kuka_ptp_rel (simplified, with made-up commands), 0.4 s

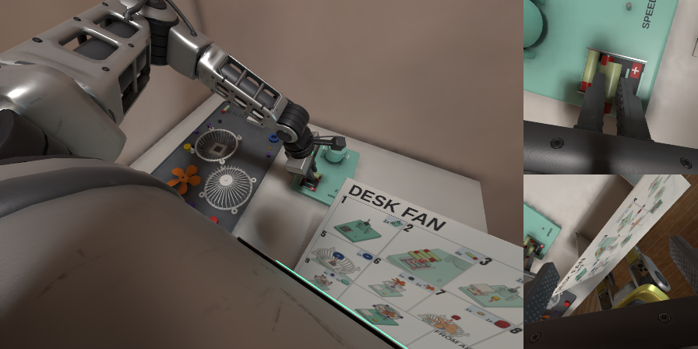R joints 157 56 -121 107 -49 107 -98, 325 -271 456, 0 0 -100, -58 -82 0, 110. L joints 91 36 -120 113 63 -41 2, 421 64 77, 25 -35 -90, -97 -9 -23, 12. Torso joints 429. Base. Head 32 57. Camera 99 37 509, 46 29 -84, 53 -85 0

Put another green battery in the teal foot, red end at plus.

R: PTP_REL {A1 -0.02, A2 0.08, A3 -0.02, A4 0.01, A5 -0.05, A6 0.00, A7 -0.05}
L: PTP_REL {A1 -1.53, A2 -1.37, A3 0.04, A4 -0.55, A5 -2.40, A6 0.14, A7 0.80}
L: GRIP(0.4)
